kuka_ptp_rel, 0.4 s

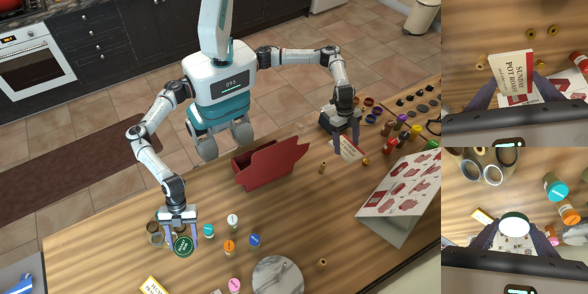R joints 97 52 -89 64 -106 76 -142, 658 -483 137, 42 -20 -89, 43 91 0, 76. L joints 101 52 -91 87 -98 79 -145, 610 323 141, 40 1 -92, 0 100 1, 90. Torso joints 255. Base. Camera 1053 -449 1166, -56 22 -80, 46 89 -7

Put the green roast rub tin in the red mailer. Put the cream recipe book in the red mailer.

R: PTP_REL {A1 0.89, A2 14.74, A3 1.32, A4 29.53, A5 -0.27, A6 4.03, A7 7.91}
R: GRIP(72.6)
L: PTP_REL {A1 1.27, A2 16.09, A3 2.35, A4 26.52, A5 0.27, A6 4.24, A7 9.42}
L: GRIP(85.7)
